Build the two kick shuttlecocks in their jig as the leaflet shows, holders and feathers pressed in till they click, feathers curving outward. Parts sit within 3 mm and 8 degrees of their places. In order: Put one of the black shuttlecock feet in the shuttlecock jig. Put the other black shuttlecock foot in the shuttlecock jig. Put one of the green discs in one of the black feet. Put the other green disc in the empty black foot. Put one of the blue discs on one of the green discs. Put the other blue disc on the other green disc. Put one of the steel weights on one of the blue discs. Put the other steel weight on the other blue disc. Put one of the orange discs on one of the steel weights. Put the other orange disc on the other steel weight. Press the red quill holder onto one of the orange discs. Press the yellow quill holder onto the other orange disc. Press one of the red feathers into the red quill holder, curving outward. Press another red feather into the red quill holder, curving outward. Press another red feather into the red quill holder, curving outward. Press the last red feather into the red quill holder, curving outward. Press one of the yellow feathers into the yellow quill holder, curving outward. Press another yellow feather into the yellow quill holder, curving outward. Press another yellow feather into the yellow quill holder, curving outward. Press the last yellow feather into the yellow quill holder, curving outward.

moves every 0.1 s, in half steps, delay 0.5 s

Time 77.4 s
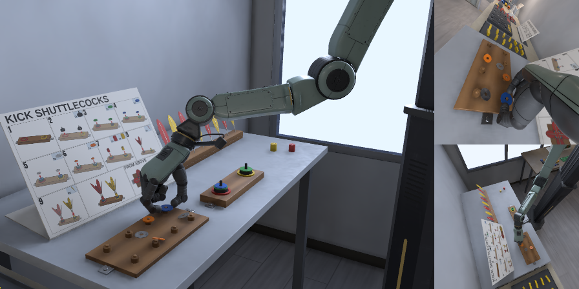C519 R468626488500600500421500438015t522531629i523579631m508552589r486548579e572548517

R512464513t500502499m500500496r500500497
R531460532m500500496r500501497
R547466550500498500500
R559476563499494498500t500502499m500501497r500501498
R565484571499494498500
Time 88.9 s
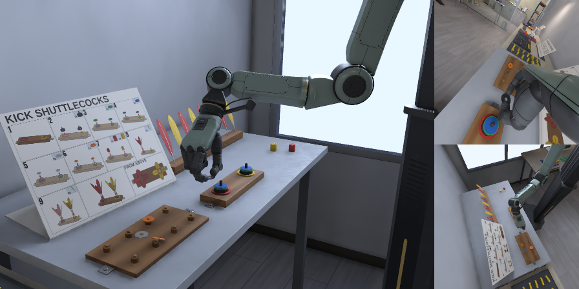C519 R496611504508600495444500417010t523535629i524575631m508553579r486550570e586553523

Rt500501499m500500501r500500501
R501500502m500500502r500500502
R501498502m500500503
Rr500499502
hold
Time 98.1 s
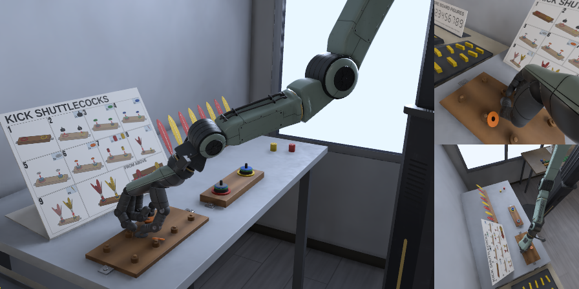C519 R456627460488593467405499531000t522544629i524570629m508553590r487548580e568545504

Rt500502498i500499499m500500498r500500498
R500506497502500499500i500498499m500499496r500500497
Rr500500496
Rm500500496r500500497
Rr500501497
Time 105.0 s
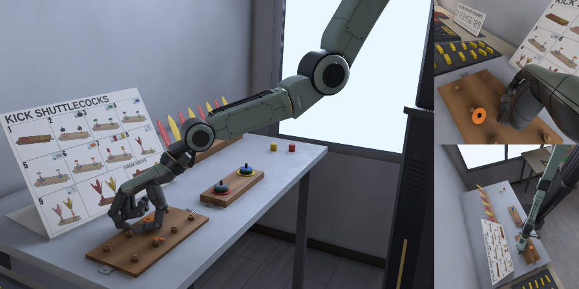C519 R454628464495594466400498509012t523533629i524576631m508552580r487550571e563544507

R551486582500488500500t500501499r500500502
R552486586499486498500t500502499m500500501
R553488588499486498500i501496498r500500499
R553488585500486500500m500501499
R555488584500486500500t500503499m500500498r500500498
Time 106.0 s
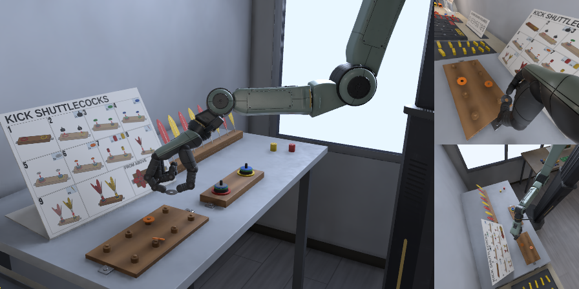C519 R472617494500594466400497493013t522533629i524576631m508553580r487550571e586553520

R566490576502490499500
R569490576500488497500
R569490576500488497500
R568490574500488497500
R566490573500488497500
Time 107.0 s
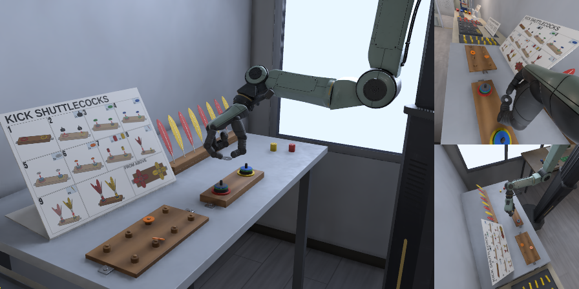C519 R508610537507594467404497471012t522533630i524576631m508553578r486551569e605555523

R504516505t500502498i500496499
Rt500501498i500497499m500500501r500499501
Rm500500502r500499502
Rm500500503r500499503
R500500500500498500500
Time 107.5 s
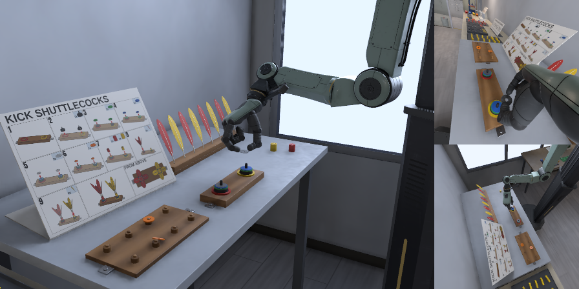C519 R520610549509594467406497466012t522533630i524576631m508553578r486551569e605555525

hold
hold
R500482500
R500468500
R500482500
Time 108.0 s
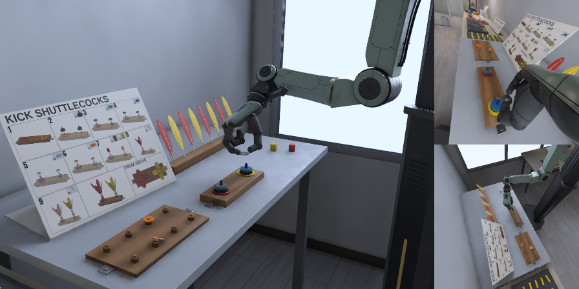C519 R520612549510594467406498466012t522533628i523576631m508553581r487550572e604555525

R500504500
R500518500
R500524500
R500516500
hold
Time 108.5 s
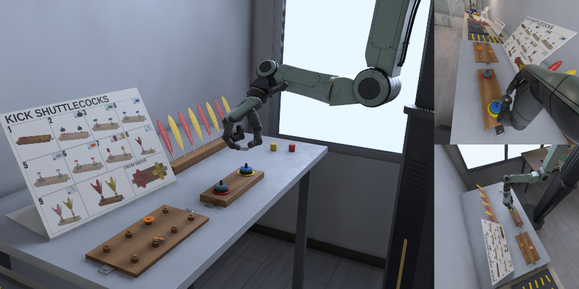C519 R520608549510594467406498465012t522533628i523576631m508553581r487550572e604555525

hold
R504508489
R508518477
R508522477
R506522485
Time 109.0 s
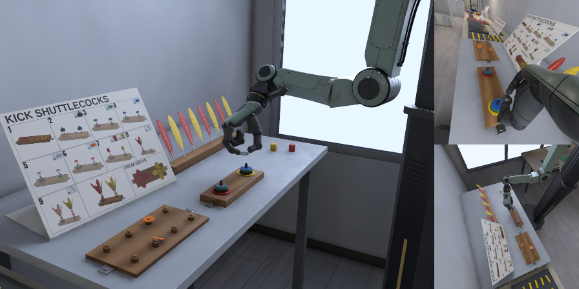C519 R520612549510594467406498465012t522533628i523576631m508553581r487550572e604555525

R502520493
R502518499
R500518500
R500520500
R500514500
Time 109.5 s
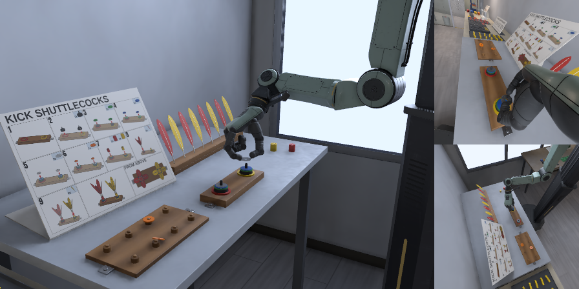C519 R521615545510594467406498465012t522533628i523576631m508553581r487550572e606556523

hold
hold
hold
Rt500501500m500500501
Rt500501500i500499500m500500501
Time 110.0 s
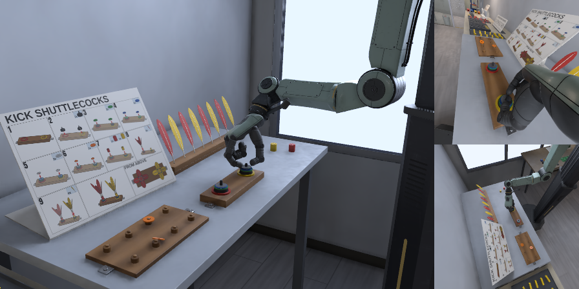C519 R522621545510594467406498465012t522533628i523576631m508553581r487550572e606556523

Rt500499500i500501500m500500499
Rm500500499
Rt500498500i500502500
Rt500496500i499506500m500499504r500499503
Rt500493501i499508499m500499506r500499505
Ri499507499m500500506r500499505
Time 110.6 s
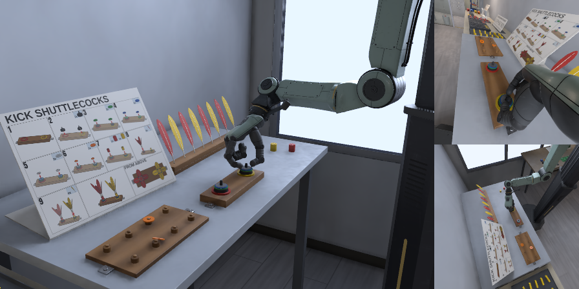C519 R522621545510594467406498465012t523533629i523576631m508553582r487550572e606556523

Rt500497500m500500504r500500504
Rt500500499
hold
Rm500500501
R500496500
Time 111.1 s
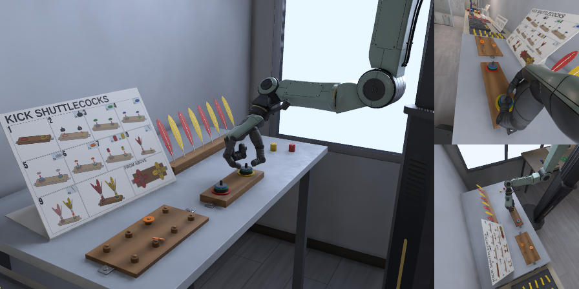C519 R522621545510594467406498465020t523528629i523583631m508552585r487549575e606556523

R498482497500502500500
R494470489
R482474466498504501500
R467484442497510500500
R455492426497512500500
R451498417496514501500
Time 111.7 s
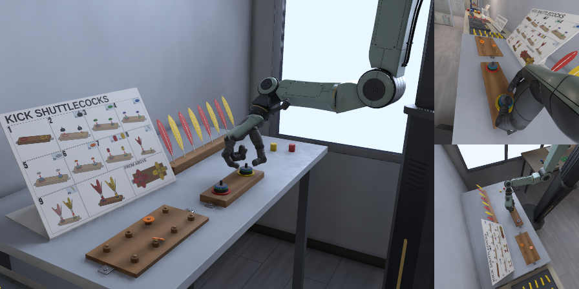C519 R522621545510594467406498465024t522526629i522586630m508552589r487549579e606556523

R450500413494514502500
R450498415496516501500
R450498415496516501500
R448498414495514504500
R448498414495514504500
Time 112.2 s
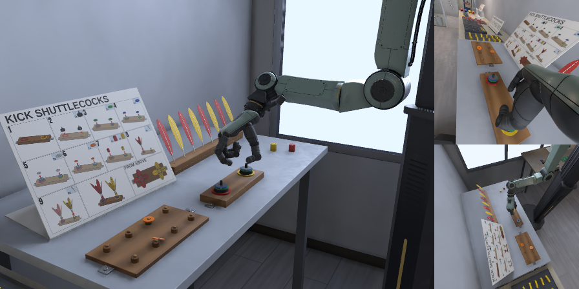C519 R515615533509594466404498471024t522526629i522586630m508552589r487549579e609556520

R450500415495516504500
R451500414494516502500
R450498413496514501500
R448498414497514502500
R448498414497516502500
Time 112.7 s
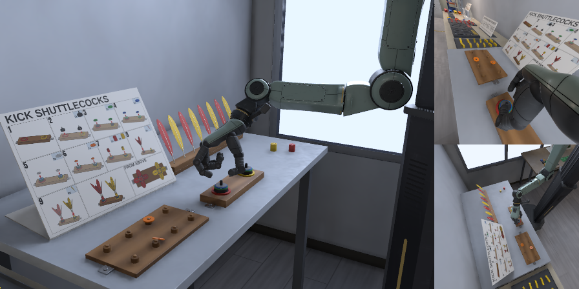C519 R501615509504592462401498484024t522526629i522586630m508552589r487549579e610556520

R448498414496516501500
R448498414496514501500
R450498415496514501500
R451500417497514502500
R458504427497512502500
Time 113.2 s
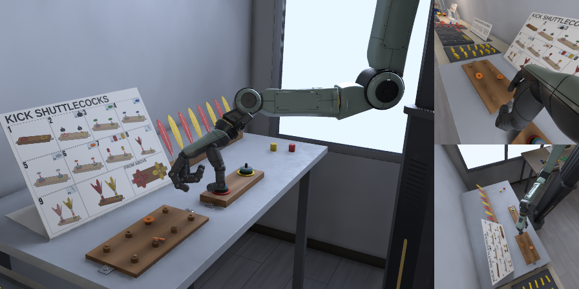C519 R487615485498591459400497498024t522526629i522586630m508552589r487549579e603555520

R466510441497510502500
R479520465498506501500
R489524486
R498518497
R500504500498502501500
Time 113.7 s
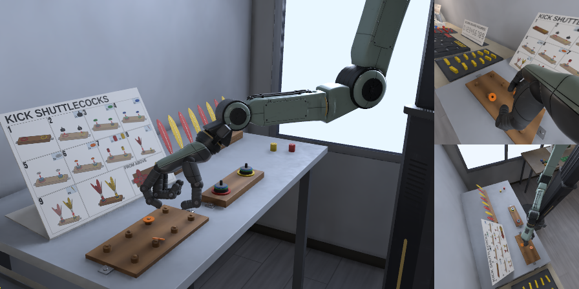C519 R472615462493590456401498512024t522526629i522586630m508552589r487549579e588553514

R501500502
R500500500500500500500
hold
hold
R500516500498500501500t500502500i500499500
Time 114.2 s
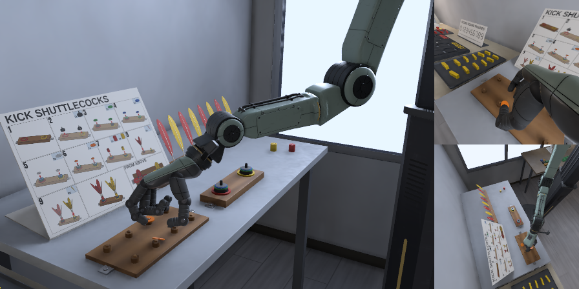C519 R467619453490589455401497516024t522526629i522586630m508552589r487549579e581551509

R500532500i500498500m500500499
R502538499498500501500t500501500i500499500m500501500
R502534499
R501520502m500500501
hold
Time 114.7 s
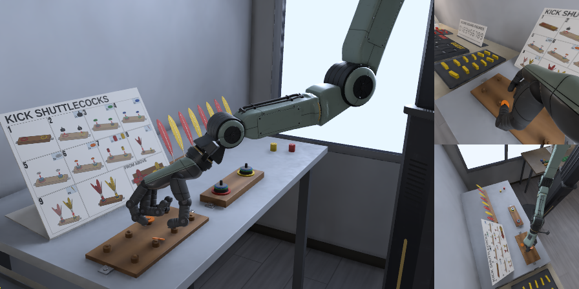C519 R467620453490589455401497517024t522526629i522586630m508552589r487549579e581551509

hold
hold
Rt500501500i500498500
Rt500505500i501495500
hold
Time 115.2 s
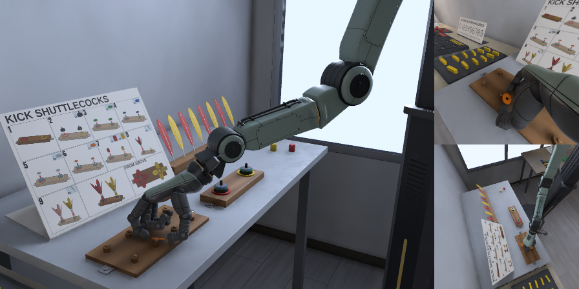C519 R467628452489588454401497517022t522527629i522585630m508553589r487549579e579550508

Ri501495500
Rt500502500i501495500
Ri500495500
Rt500502500i500495500
Rt500503500i500495500
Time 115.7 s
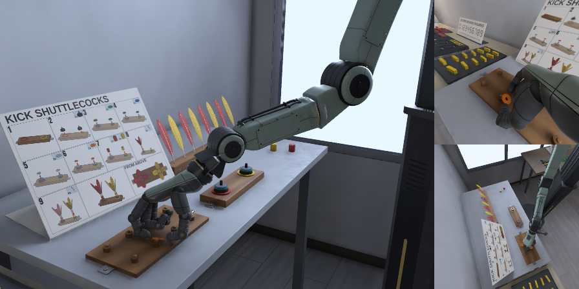C519 R467628453489588454402497517018t522530629i523582630m508553590r487549579e579550508

Rt500504500i501495500
Rt500501499i500499499m500500499
R502502499t500503498i501497497m500500496r500500497
hold
Rt500503499i501495499m500500496r500500496
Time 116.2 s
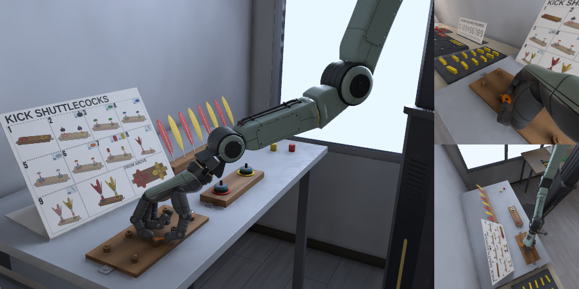C519 R467628453489588454402497517010t523534629i524574631m508552590r487549579e579550508

Rm500500496r500500497
Rm500500496r500500497
Rm500500496r500500497
hold
Rm500500497r500501497
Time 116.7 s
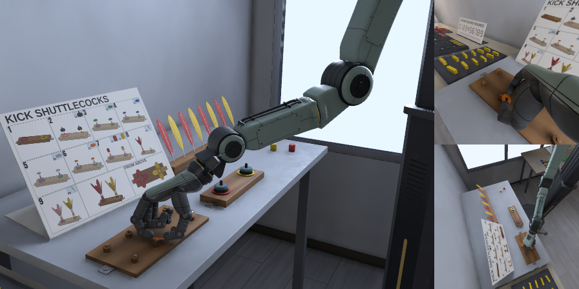C519 R467627453489588454402497517009t523535628i524575630m508553586r487549576e579550508

R499494498
R500484500
R501470502500502500500
R508462511502504499500
R522466536506512495500
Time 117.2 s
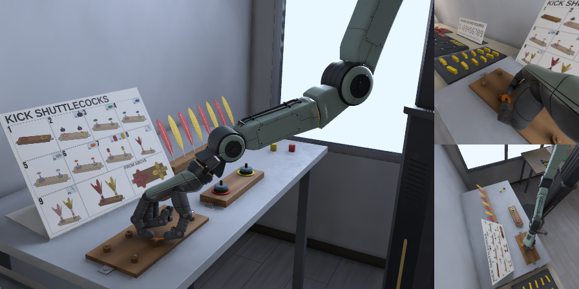C519 R467627453489588454402496517009t523535629i524574631m508553580r487549571e579550508

R536474563513520490500
R546482575516524488500
R548484581517526490500
R548484581517526490500
R550484580518526487500
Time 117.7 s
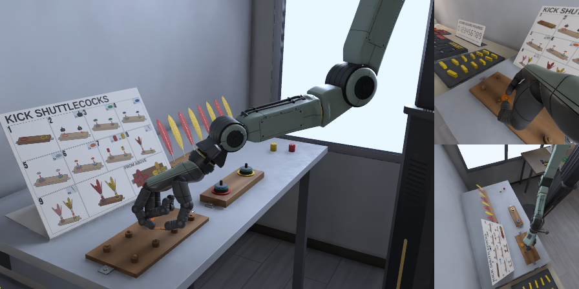C519 R469620455488589455402497520009t523535629i524574632m508553579r487550570e582551509

R550484580518528487500
R548486581518528487500
R548486581518526487500
R547484580518526487500
R547484580519526489500
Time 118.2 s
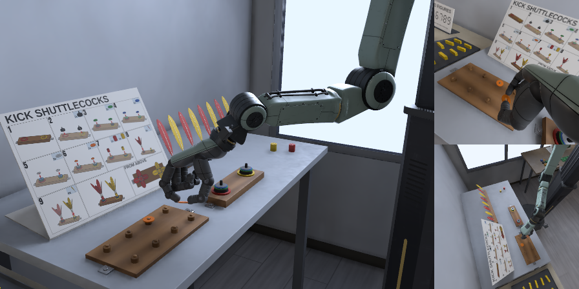C519 R481615477488595471409502542008t523536629i524574632m508553579r487550570e596555515

R543486575519526489500
R538494561514522489500
R527500547511516492500
R516512528508508494500
R507520512505504496500
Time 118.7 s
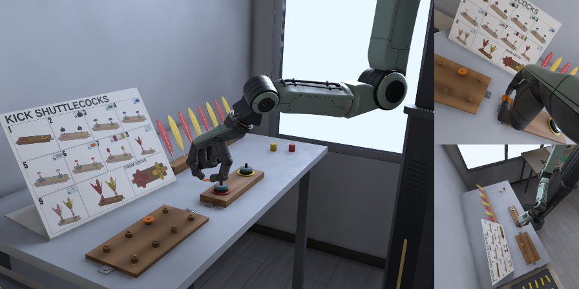C519 R496610502495599491425502566008t523536629i524574632m508553579r487550570e606556520

R502514503
R500504500
hold
hold
R499506498506500501500
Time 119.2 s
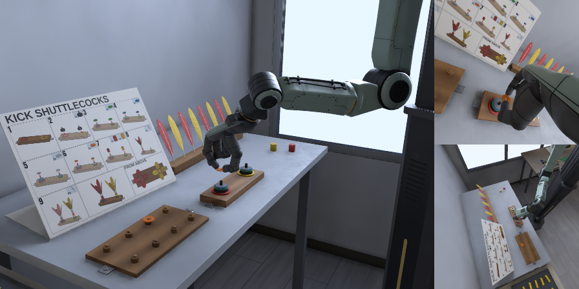C519 R503611514500600499434501575008t523536629i524574632m508553579r487550570e608556520

R499510498512500503500
R498516497514500505500
R498520497514500505500
R499520498
R500518500
R501520502t500502499i501495496m500501499r500501499
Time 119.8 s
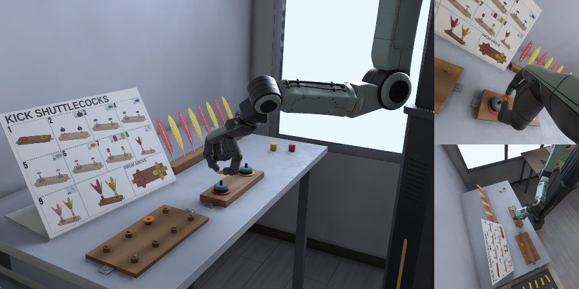C519 R503613514500600503435497576008t523536629i524574632m508553579r487550570e608556520

R501522502
R502514499
hold
R500500500
hold
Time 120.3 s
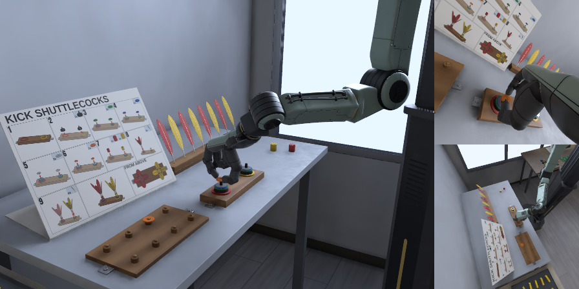C519 R503618514497599511435490575008t523536629i524574632m508553579r487550570e607556520

Rt500502499i500496498
Rt500501500i500499500
Rt500499500i500501500
hold
Rt500499500i500501500
Rt500498500i500504500m500499502r500499502
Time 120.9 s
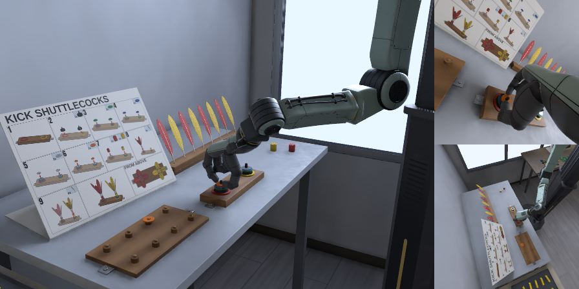C519 R503621514497599510435490575009t523535629i524574630m508554578r487551569e607556520

Rt500494501i499507500m500499506r500498506
Rt500492500i499509500m500500507r500498507
Rt500495500m500500507r500499507
Rt499499499i499503500m500500506
Rr500500503
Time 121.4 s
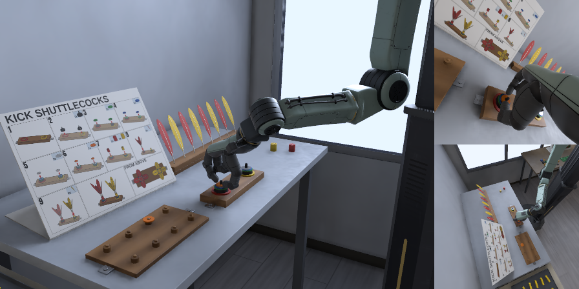C519 R503621514497599510435490575011t523534629i524575630m508554578r487551569e607556520

hold
R500498500
R499484498
R492472493500496500500
R472474476500490500500
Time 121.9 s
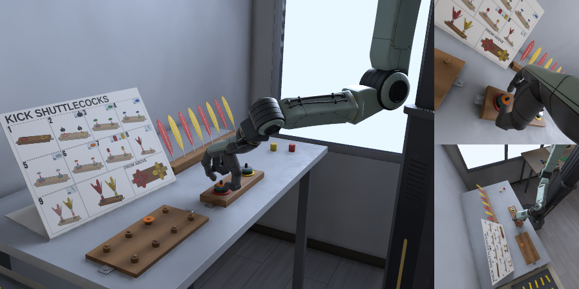C519 R503621514497599510435490575022t523527629i523585631m508552587r487549578e607556520

R453482457499484498500
R438490444495478496500
R431494437495474496500
R430496435495474496500
R431496437493474498500
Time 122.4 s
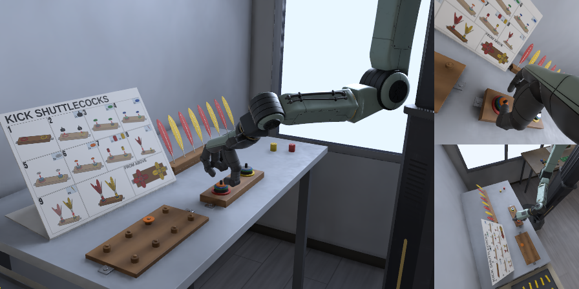C519 R501617512497599510433490574022t522527629i522585631m508553589r487549579e607556520

R431494437494474499500
R431494437494474499500
R430496435493474498500
R430498440493474498500
R442502448494478499500
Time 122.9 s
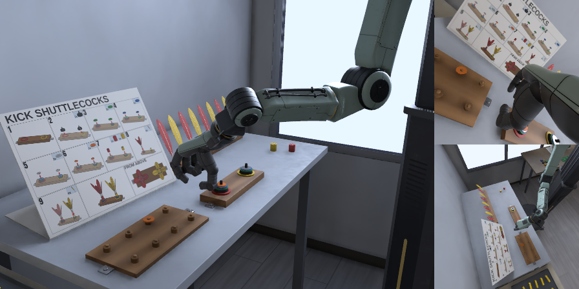C519 R483615496498600506418495558022t522527629i522585631m508553589r487549579e592554513

R455508459496484501500
R474518475497490500500
R489524488498494501500
R498518497
R501506502498500501500
